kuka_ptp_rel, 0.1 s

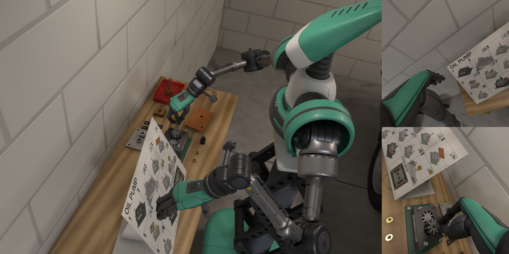R joints 36 48 -49 120 42 -68 22, 441 -107 138, 4 -4 -100, 82 57 1, 0, tips 14 38 124, 23 46 124, 6 58 126, -10 43 56, -22 42 51. L joints 2 56 41 118 66 -101 4, 373 466 342, 0 0 -100, -100 0 0, 96, tips 15 12 123, 21 -106 124, 4 -106 125, -13 -107 122, -28 -104 102. Torso joints 371. Base. Camera 390 1023 1132, 0 -74 -67, -99 -9 11

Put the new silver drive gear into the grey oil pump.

R: PTP_REL {A1 -0.49, A2 -0.04, A3 -0.32, A4 0.64, A5 -2.19, A6 -0.16, A7 1.27}
L: PTP_REL {A1 -0.02, A2 -0.03, A3 0.06, A4 0.01, A5 0.00, A6 -0.02, A7 -0.03}
